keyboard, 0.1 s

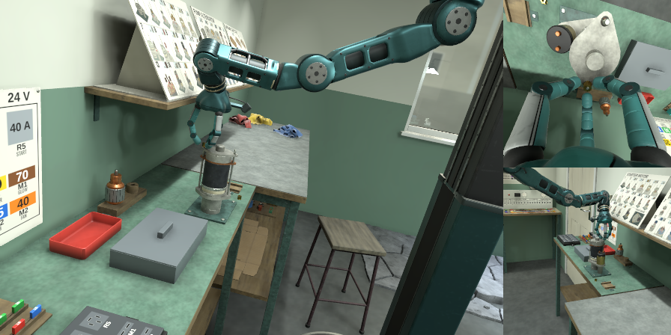R -90 245 932, -7 100 1, -46 -2 -89, 24, tips 0 -21 153, 17 10 152, -17 10 153. Base. Camera 462, 6 31 95, 98 -18 0

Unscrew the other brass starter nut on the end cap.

> f1 e5
